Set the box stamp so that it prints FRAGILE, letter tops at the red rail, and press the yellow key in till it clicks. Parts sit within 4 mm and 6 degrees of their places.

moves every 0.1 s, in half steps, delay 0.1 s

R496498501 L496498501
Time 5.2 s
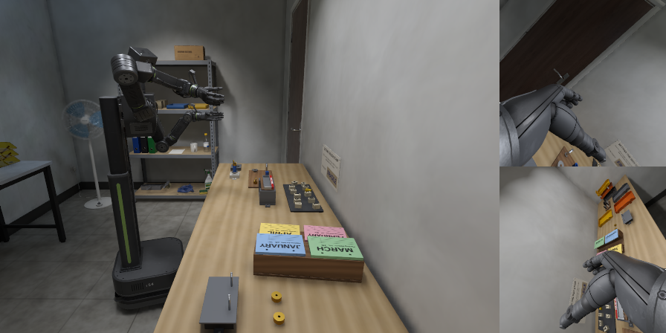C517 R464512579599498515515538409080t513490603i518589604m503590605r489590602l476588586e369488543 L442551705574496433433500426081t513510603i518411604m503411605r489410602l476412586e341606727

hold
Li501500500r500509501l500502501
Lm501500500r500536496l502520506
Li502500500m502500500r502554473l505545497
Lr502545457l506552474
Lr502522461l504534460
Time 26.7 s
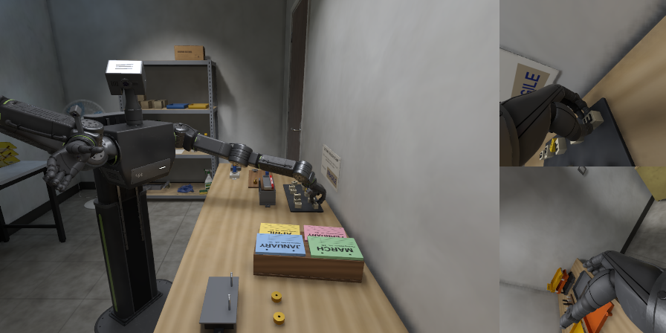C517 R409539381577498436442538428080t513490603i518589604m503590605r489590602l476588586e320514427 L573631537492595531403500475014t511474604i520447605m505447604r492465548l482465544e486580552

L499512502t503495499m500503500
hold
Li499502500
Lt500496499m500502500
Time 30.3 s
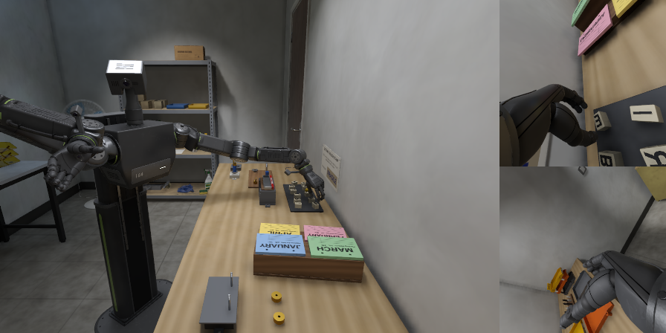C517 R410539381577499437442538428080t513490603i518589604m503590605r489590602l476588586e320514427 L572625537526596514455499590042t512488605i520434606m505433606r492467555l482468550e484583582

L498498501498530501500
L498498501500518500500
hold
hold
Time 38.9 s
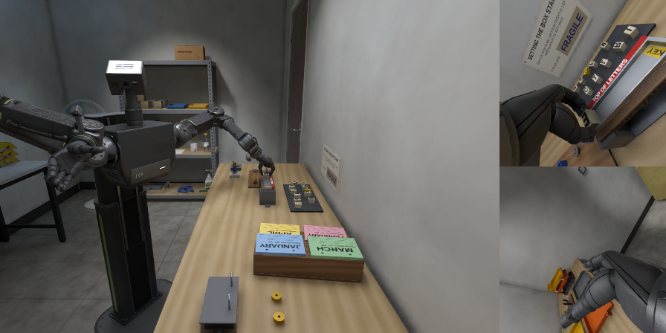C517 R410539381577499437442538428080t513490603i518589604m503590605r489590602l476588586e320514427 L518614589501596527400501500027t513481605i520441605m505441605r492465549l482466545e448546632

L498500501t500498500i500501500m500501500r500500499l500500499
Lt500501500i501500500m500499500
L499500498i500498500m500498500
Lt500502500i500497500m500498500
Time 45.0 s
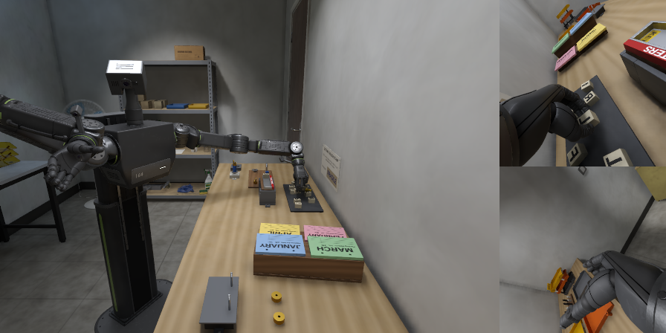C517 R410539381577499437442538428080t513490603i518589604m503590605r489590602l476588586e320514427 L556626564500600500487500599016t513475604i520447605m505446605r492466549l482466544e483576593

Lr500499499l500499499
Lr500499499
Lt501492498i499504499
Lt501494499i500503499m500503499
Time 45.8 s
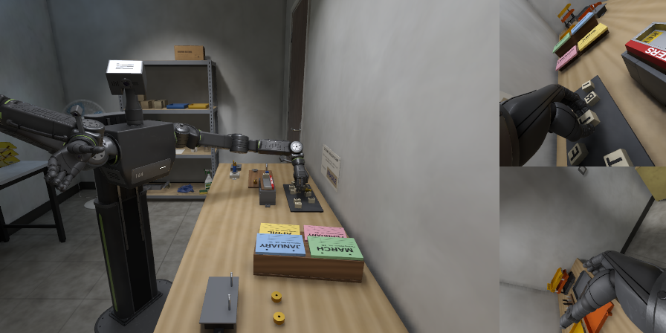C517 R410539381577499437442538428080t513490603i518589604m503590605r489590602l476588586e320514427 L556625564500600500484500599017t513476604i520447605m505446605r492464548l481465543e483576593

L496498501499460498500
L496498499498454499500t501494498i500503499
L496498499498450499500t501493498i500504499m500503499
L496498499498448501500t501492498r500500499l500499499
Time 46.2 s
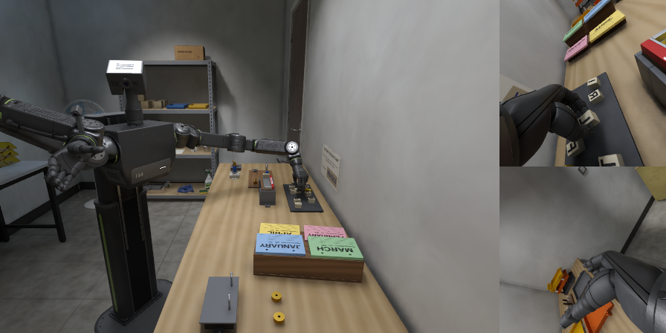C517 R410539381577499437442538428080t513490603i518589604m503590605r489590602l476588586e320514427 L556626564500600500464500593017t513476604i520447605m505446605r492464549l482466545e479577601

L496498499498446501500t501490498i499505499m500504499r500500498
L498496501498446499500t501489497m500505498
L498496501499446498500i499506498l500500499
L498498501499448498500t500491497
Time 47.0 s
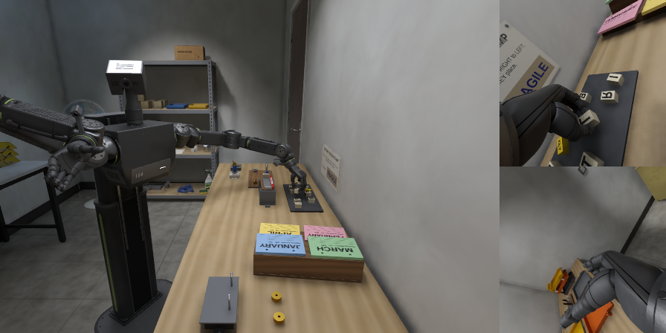C517 R410539381577499437442538428080t513490603i518589604m503590605r489590602l476588586e320514427 L556626564501600500419501559016t512476604i520447605m505447605r492464547l482465543e472574612

L498510499498446499500t501493498i499504499
L498512501498446501500t501494499i499503499m500503499r500501501
L498514501500446500500t501495499l500500501
L498514501500446500500m500502499r500501502
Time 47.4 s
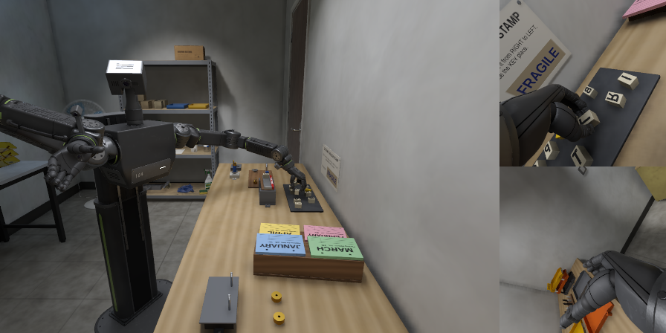C517 R410539381577499437442538428080t513490603i518589604m503590605r489590602l476588586e320514427 L556628564501600499406501533017t512476604i520447605m505447605r492464547l482465543e471574613

L498514501499450498500i500502499l500501502e507504490
L498514501499454498500t500495499r500500502
L498514501499466498500
L498514499499476498500t500494498i500503499m500503499
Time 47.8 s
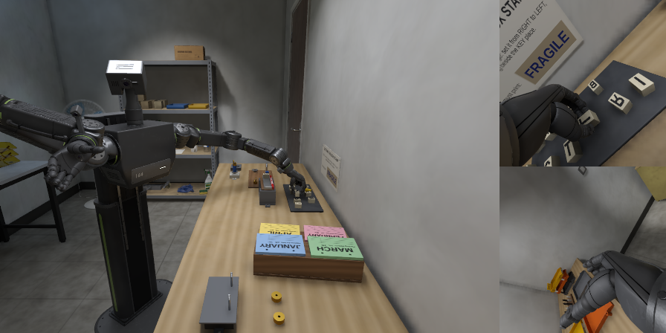C517 R410539381577499437442538428080t513490603i518589604m503590605r489590602l476588586e320514427 L556630564502600500400502507017t512476604i520447605m505447605r492465549l482466545e472575612

L498514501t500492498i500504499
L498514501500494500500r500500499l501499499
L498510501t501491498i499505499m500504498r500500498
Lt501490498m500505498
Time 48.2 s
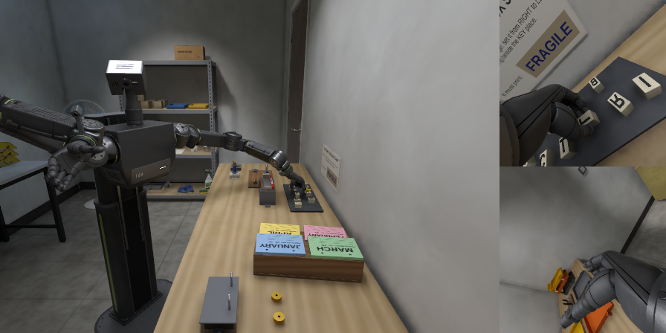C517 R410539381577499437442538428080t513490603i518589604m503590605r489590602l476588586e320514427 L556633565502600500400502499016t512476604i520447605m505446605r492465550l482466545e473576611

L498502501r499499498l500500499
Lt501491498i499504499m500504499
Lt501493498m500503499
Lt501494498i500503499
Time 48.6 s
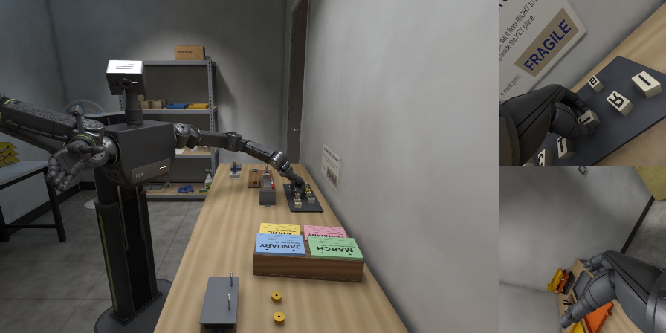C517 R410539381577499437442538428080t513490603i518589604m503590605r489590602l476588586e320514427 L556633564502600500400502499016t512475604i520447605m505447605r491464548l482465543e473576610

Lt501496499i500502499m500502499r500501501l500500501
Lr500501502
Lt501496500i500502500
Lt500499500i500501500m500501500r500499500
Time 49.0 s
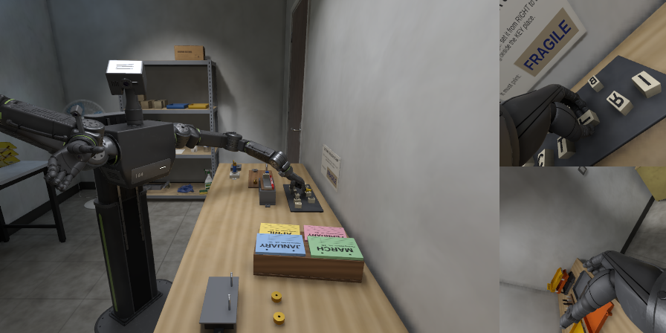C517 R410539381577499437442538428080t513490603i518589604m503590605r489590602l476588586e320514427 L556633565502600500400502499017t512476604i520447605m505446605r491465549l482465544e473576610

L498500501t499500500i500499500m500499500r500500499l500500499
Lt500501500
Lt500499500i500501500m500501500r500500499
L498490501t500500499i499500500m500499500
L498478501500502500500t500503499i500497500m500496500
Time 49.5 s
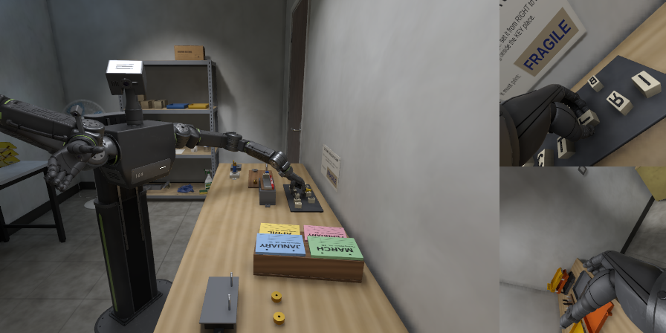C517 R410539381577499437442538428080t513490603i518589604m503590605r489590602l476588586e320514427 L556633565502600500400502499019t512477605i520446605m505445605r491465548l481465543e473576610

L498456501500508500500t500510500i500489500m500489500r500500501l500500501
L498444499502516499500t500512500i500488500m500489500r500501504l500500503
L498448499503526497500t500508500r500501503l501501503
L498464501503536497500r500502504l501502503
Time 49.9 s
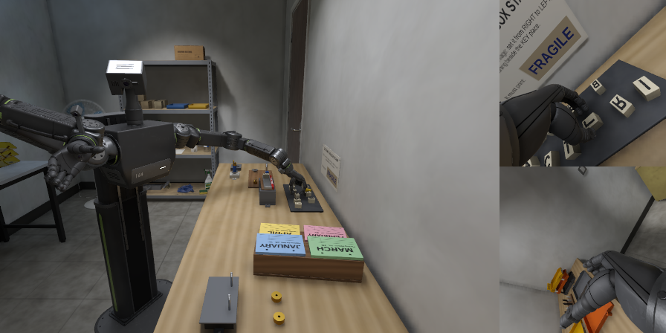C517 R410539381577499437442538428080t513490603i518589604m503590605r489590602l476588586e320514427 L556629564502600500400502502035t512485604i520437605m506437605r491465549l481465544e472575611

L498480501503544497500r500502503l501502503
L496492501505550496500l501501503
L496496501505552494500r500500502l500500502
L496498501505552494500l500500501
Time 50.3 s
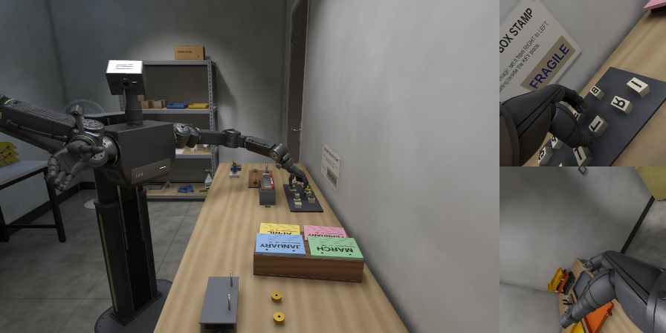C517 R410539381577499437442538428080t513490603i518589604m503590605r489590602l476588586e320514427 L556624564503600502403503524042t512488604i520433605m506434605r491467553l482468548e471573614

L498498501503550495500l500500501
L498498499503550495500r500499501
L498498501505550494500
L498498499505552494500
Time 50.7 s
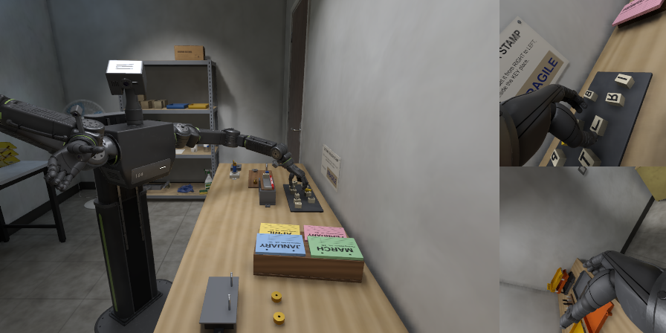C517 R410539381577499437442538428080t513490603i518589604m503590605r489590602l476588586e320514427 L556624564506600503413504550042t512488604i520433605m506434605r491467555l482468550e470572615

L498498501505552494500
L498498501505552496500
L496498499505552496500
L496498499505552494500
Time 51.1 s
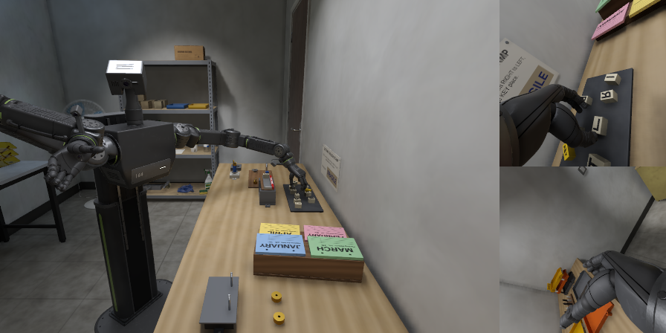C517 R410539381577499437442538428080t513490603i518589604m503590605r489590602l476588586e320514427 L556624564509600503430504572042t512488604i520433605m506434605r492466555l482468550e471573614

L496498499505552494500
L498498499505552494500
L498498501505552494500
L498498501505552496500
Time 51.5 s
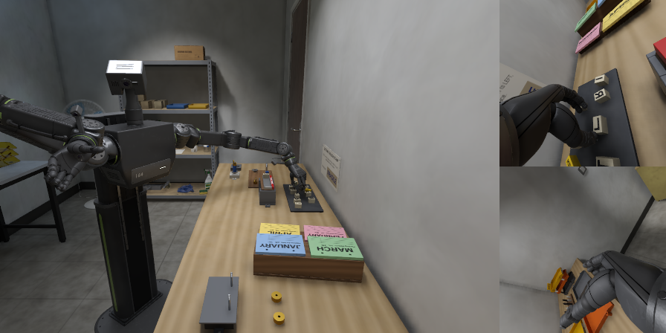C517 R410539381577499437442538428080t513490603i518589604m503590605r489590602l476588586e320514427 L556624564513599503453504588042t512488604i520433605m506434605r492466555l482468550e473575611

L496498501505552496500
L496498499505550496500
L496498499503548495500
L496498499503542497500
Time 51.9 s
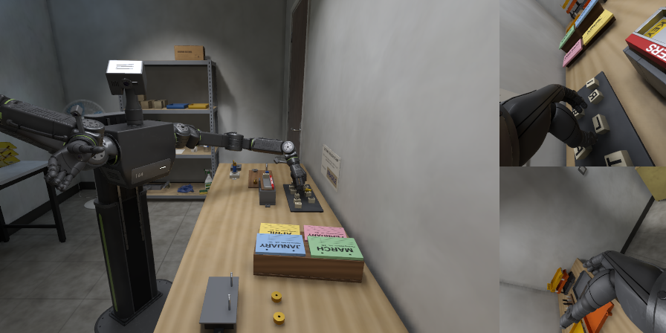C517 R410539381577499437442538428080t513490603i518589604m503590605r489590602l476588586e320514427 L556624564515599501479502598042t512488604i520433605m506434605r492466555l482468550e476576606

L498498499503532497500
L498498501501522498500
L498498501
hold
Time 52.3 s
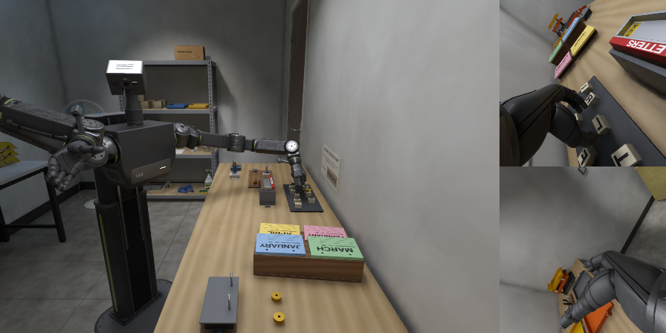C517 R410539381577499437442538428080t513490603i518589604m503590605r489590602l476588586e320514427 L556624564517599500499501600042t512488604i520433605m506434605r492466555l482468550e479577601

hold
hold
hold
L498504501502498499500e501494502
L498514501502494499500
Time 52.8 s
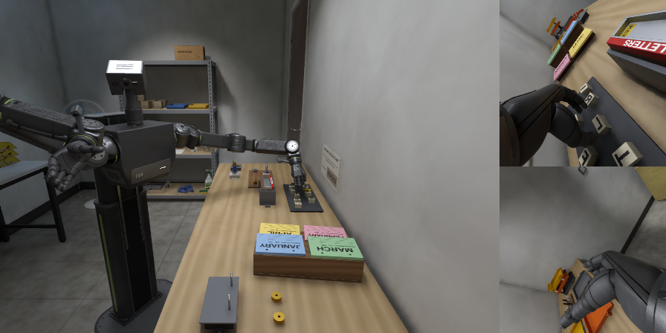C517 R410539381577499437442538428080t513490603i518589604m503590605r489590602l476588586e320514427 L556624564517598499501501600042t512488604i520433605m506434605r492466555l482468550e479577601

L499530502502492499500
L499544502502492499500t501497500i500503500m500503500
L499542502500494500500t501495500i500505500m500505500
L499534502500496500500i500505500
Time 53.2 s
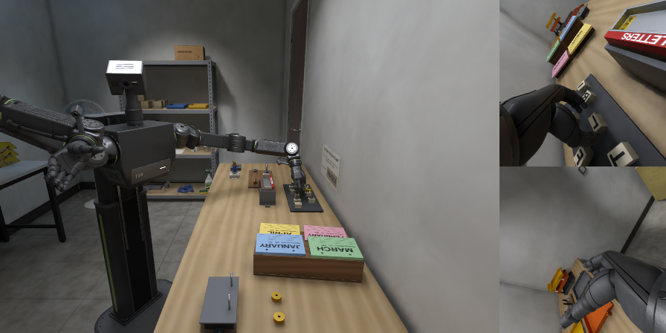C517 R410539381577499437442538428080t513490603i518589604m503590605r489590602l476588586e320514427 L556628564517598501498500600041t512488604i520434605m506434605r492466555l482468550e479577601

Lt500496500i500505500m500505500
Lt500496500i500504500m500504500
hold
Lt500499500m500501500
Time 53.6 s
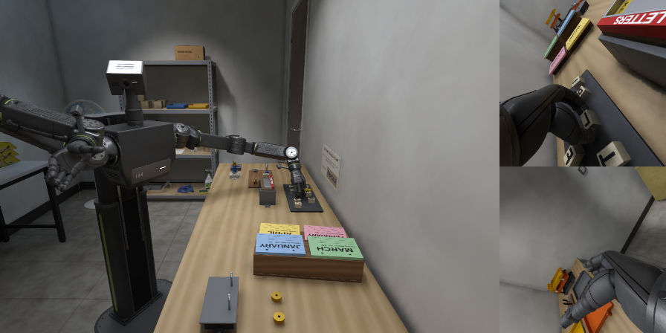C517 R410539381577499437442538428080t513490603i518589604m503590605r489590602l476588586e320514427 L556633565517599501496500600030t513483604i520440605m505440605r492466555l482468550e478579600

Lt501490498i499505499m500505498r500500499l500499499
Lt501482496i499510498m499509497r500500497l501500498
L498492499t501481495m499509497
L498480499i499510497m499509497l501500498
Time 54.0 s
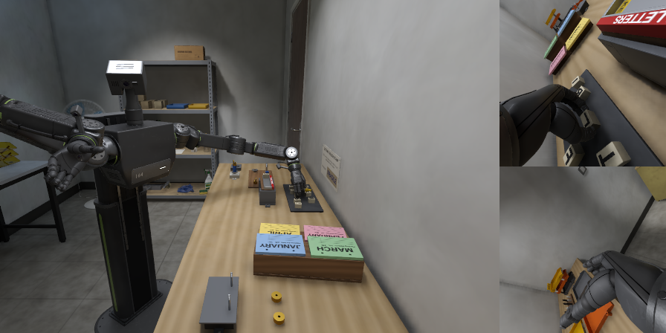C517 R410539381577499437442538428080t513490603i518589604m503590605r489590602l476588586e320514427 L556633565517598501496500600025t513480604i520442605m505442605r492466554l482467549e478579600

L498460499t501486496i499508498m500507498r500500498l501500498
L496444501t501489498i499506499m500506499r500500498
L496446501t501491498i500505499m500505499r500500498l500500498
L498456501t500492499i500505499m500504499r500500498l500500498
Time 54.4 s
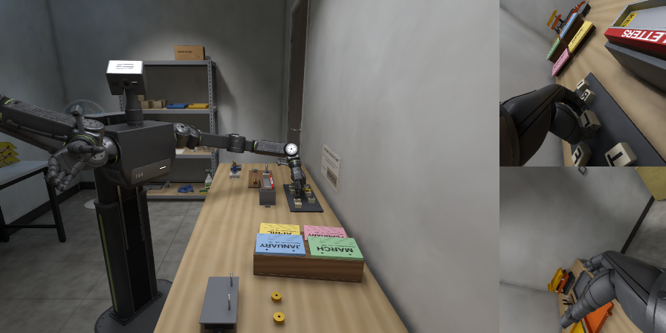C517 R410539381577499437442538428080t513490603i518589604m503590605r489590602l476588586e320514427 L556627564517598501496500600026t513480604i519442605m505442605r492466551l483467547e478578602

L498472501t500494499i500504499m500503499r500500498
Lt500496499i500503499m500502499r500499498l500499499
Lt500497500i500502500r500499499
Li500501500m500501500r500499501l500499501
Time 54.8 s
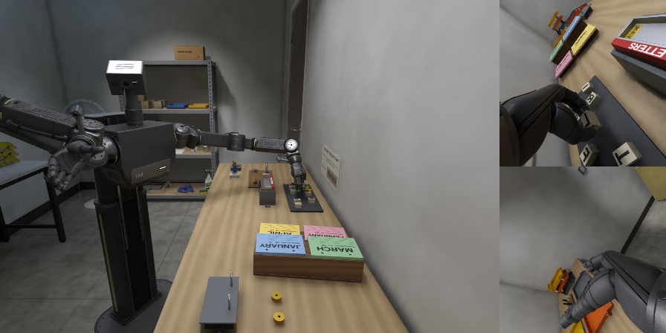C517 R410539381577499437442538428080t513490603i518589604m503590605r489590602l476588586e320514427 L556623565517598501496499600027t512482604i520443605m505442605r492466549l482467545e478576603

Lr500500502
Ll500500502
Lt500497499r500500502
L498490501t500498499
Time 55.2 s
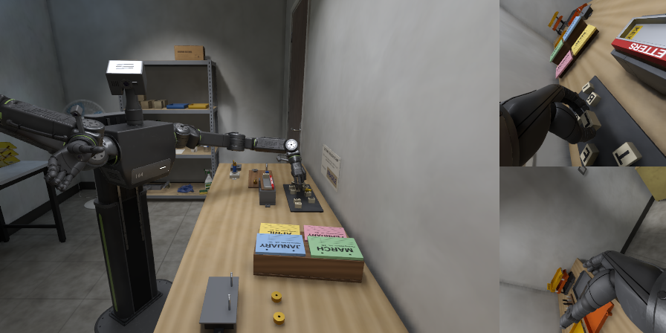C517 R410539381577499437442538428080t513490603i518589604m503590605r489590602l476588586e320514427 L556623565517598501496500600028t512482605i520442606m505442605r492466551l482466546e478576603

L496476501500498500500i500501500m500501500r500500502l500501501
L492446502500494500500t501499500l500501502
L485422506499486498500t501496499i500502499m500502499
L476412511498474499500t501495499l501500500
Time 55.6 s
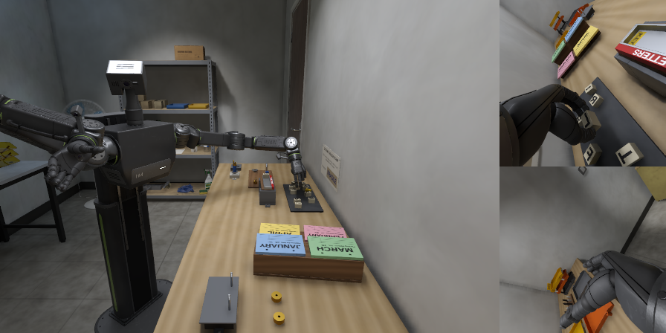C517 R410539381577499437442538428080t513490603i518589604m503590605r489590602l476588586e320514427 L555618565517598501495499600028t513482604i520442606m505442606r492466553l482467548e478575604

L465422516495464497500t500494499i499503499r500500499l501499499
L459446518495456497500t500492499i499504499m500503499r500500498l501499498
L456470519495452497500t501488498i499506499m500505499
L456486519495452497500r500500498l500500498
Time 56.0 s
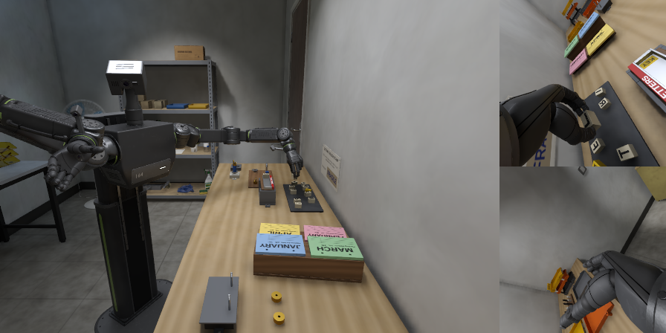C517 R410539381577498437442538428080t513490603i518589604m503590605r489590602l476588586e320514427 L551607567518598504475501597027t513481604i520442605m505442605r492466552l482466547e472569614

L453494518493452496500t501490498r500500498l500500498
L454496520494450495500t501492498i500505499r500500498
L454498520494450495500t500494499i500504499m500504499r500499498l500499498
L454498520493450498500t500495499i500503499m500503499l500499499
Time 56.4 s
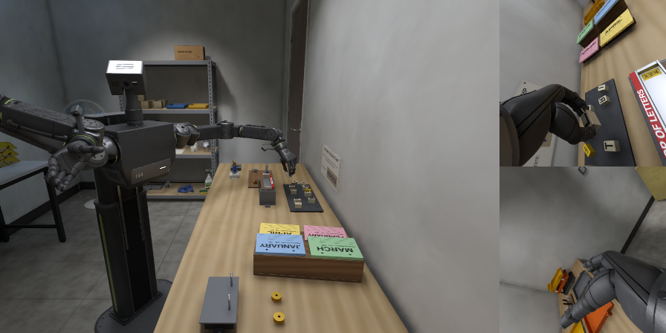C517 R410539381577499437442538428080t513490603i518589604m503590605r489590602l476588586e320514427 L544606570519598506450504587026t513481604i520442605m505442605r492466549l482466545e462563624

L453498518493452498500t500496500i499502500m500502500r499500500l500500501
L455498517493452498500t500497500r500500502
L455498517493452498500l500501502
L456498519495450497500m500501499r500500502l500501502
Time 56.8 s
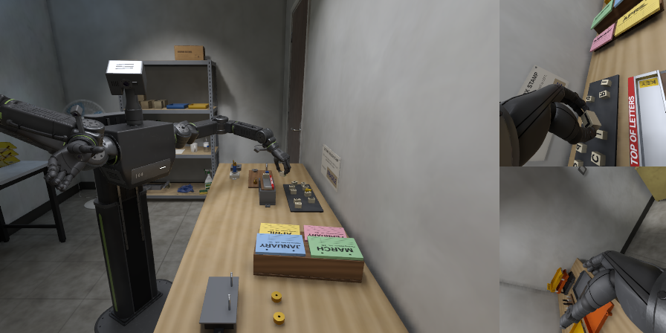C517 R410539381577499436442538428080t513490603i518589604m503590605r489590602l476588586e320514427 L537606573519598509429507570027t513482605i520442606m506442606r492465550l482466545e455556630

L456498519495450497500t500497499i500501499r500501502
L456498519495450497500r500501502l500500502
L456498519494450495500t500498500i500501500e471486515
L456498519494450495500t501496499i500502500r500500502
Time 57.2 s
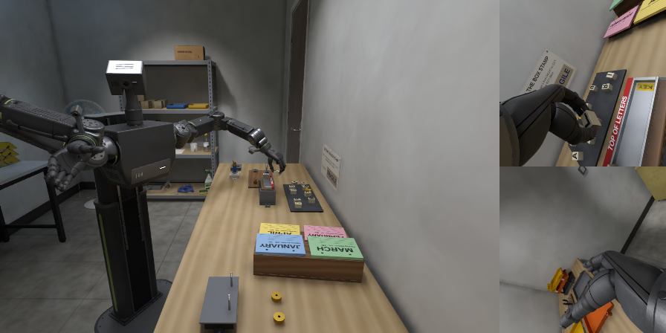C517 R410539381577499436442538428080t513490603i518589604m503590605r489590602l476588586e320514427 L530606576518598511413510549028t513482604i520442605m506442605r492466552l482467547e449551632

L456498519494450495500t501491499i500504500m500504499r499500500l501500500
L456498519494450495500t501491498i500504499r500500498l501500498
L457500518494450495500t500493499
L460504520495452497500t500495499i500503499m499503499
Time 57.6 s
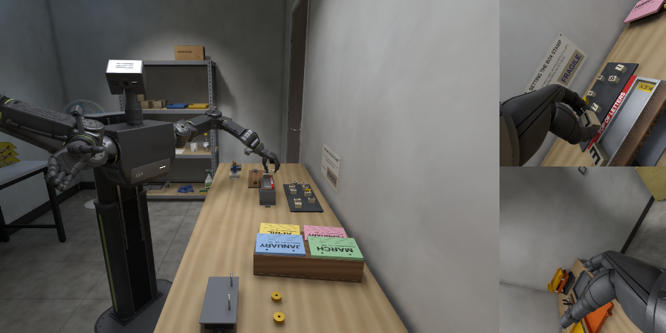C517 R410539381577499437442538428080t513490603i518589604m503590605r489590602l476588586e320513426 L524606579517598514404514524026t513481604i520442606m506442605r492466552l482467547e445550634

L465510516495458497500t500496499r500499499
L472514512498470499500t500497500i500502500m500502500
L481518507499480498500r500500501l500500501
L491514505t500495500
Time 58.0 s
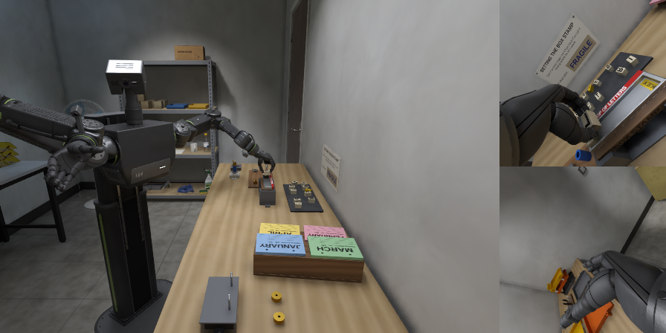C517 R410539381577499437442538428080t513490603i518589604m503590605r489590602l476588586e320513426 L519608582516598515401515502027t513482605i520442605m505442605r492465551l482467546e444549635

L494510502t501496499m500502499
L498506501
Lt500497499
L498500501i499501500m500501500r500500501l500500501
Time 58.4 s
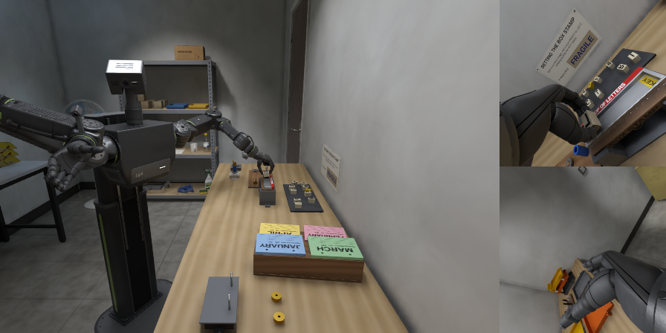C517 R410539381577499437442538428080t513490603i518589604m503590605r489590602l476588586e320513426 L518610582516598515401516499027t513482604i520442606m506442605r492466552l482467547e445550635

Lt500498500
Lt500497500
Lr500500501
Ll500500501
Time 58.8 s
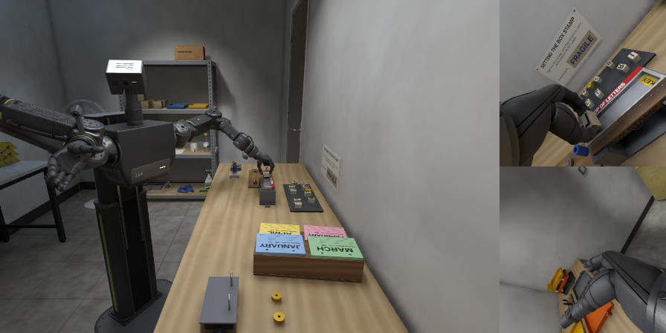C517 R410539381577499437442538428080t513490603i518589604m503590605r489590602l476588586e320513426 L518610582515598516401516499028t513482605i520442606m506442606r492466553l482467548e445550634

L497502505501500496500t500498499
L496504507502502493500
L496508507r500500501
L497508505t500498500
